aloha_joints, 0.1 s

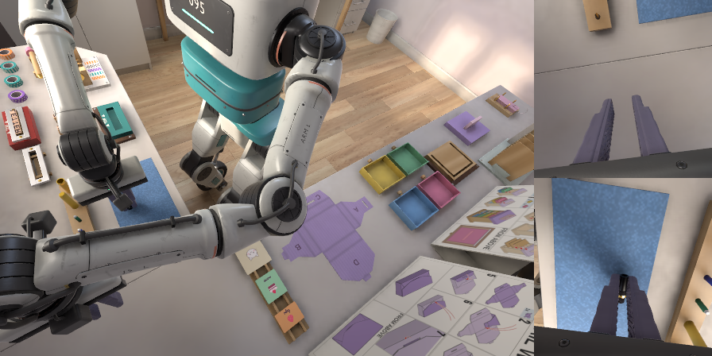R joints 96 -14 -120 62 -69 72 -6, 453 74 29, -3 -11 -99, 97 -24 0, 11. L joints 74 31 -58 63 66 -104 102, 590 276 118, 0 1 -100, -97 24 0, 26. Torso joints 337. Base. Camera 482 453 661, -47 -26 -84, -68 71 16
[1.289, 0.534, -1.020, 1.102, 1.153, -1.808, 1.779, 0.20, 1.682, -0.237, -2.099, 1.090, -1.202, 1.253, -0.108, 0.09, 0.337, 0.000, 0.000, 0.000]

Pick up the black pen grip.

[1.289, 0.533, -1.021, 1.101, 1.153, -1.808, 1.780, 0.20, 1.719, -0.133, -2.053, 1.210, -1.209, 1.168, -0.108, 0.06, 0.337, 0.000, 0.000, 0.000]
